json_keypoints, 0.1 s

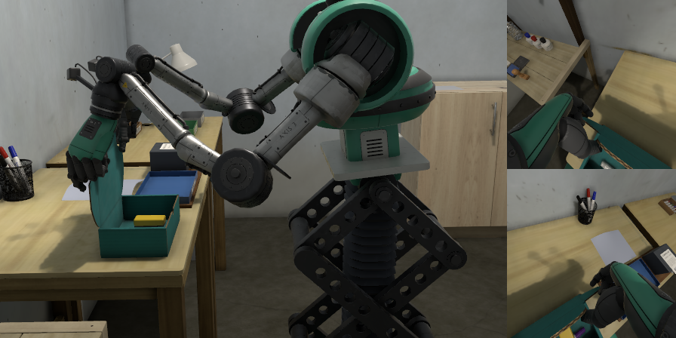R 556 -119 180, -1 43 -90, 54 -76 -37, 29, tips 15 16 124, 15 77 125, 7 44 74, -10 40 66, -22 39 60. L 555 118 180, -1 -44 -90, -53 -76 37, 29, tips 15 -16 125, 16 -77 125, 6 -44 74, -10 -40 66, -22 -39 59. Base. Camera 223 1298 520, 1 -96 -27, -100 0 -2
{"right": {"points": [557.2, -170.8, 288.0, 542.7, -100.4, 188.8, 569.2, -137.8, 170.7], "thumb": [14.9, 16.0, 124.4], "index": [14.7, 76.9, 125.4], "middle": [6.5, 43.6, 74.3], "ring": [-10.1, 39.7, 66.4], "little": [-21.6, 38.6, 59.7]}, "left": {"points": [555.5, 170.8, 288.0, 541.6, 99.7, 189.2, 567.6, 137.3, 170.7], "thumb": [15.2, -16.0, 124.6], "index": [15.6, -77.0, 125.5], "middle": [6.1, -43.6, 73.9], "ring": [-10.0, -40.1, 65.6], "little": [-21.5, -39.2, 59.2]}, "base": [0.0, 0.0, 0.000]}

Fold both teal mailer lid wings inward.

{"right": {"points": [551.1, -175.4, 284.6, 544.6, -100.9, 187.5, 564.6, -141.3, 167.7], "thumb": [14.9, 16.1, 124.4], "index": [14.7, 76.7, 125.4], "middle": [6.7, 43.7, 73.8], "ring": [-10.2, 39.8, 66.5], "little": [-21.3, 38.6, 59.7]}, "left": {"points": [550.4, 174.9, 285.3, 544.7, 99.7, 188.8, 564.0, 140.0, 168.7], "thumb": [15.1, -16.3, 124.6], "index": [15.5, -76.9, 125.5], "middle": [6.1, -43.6, 73.8], "ring": [-10.1, -40.2, 65.5], "little": [-21.3, -39.2, 59.1]}, "base": [0.0, -0.1, 0.000]}
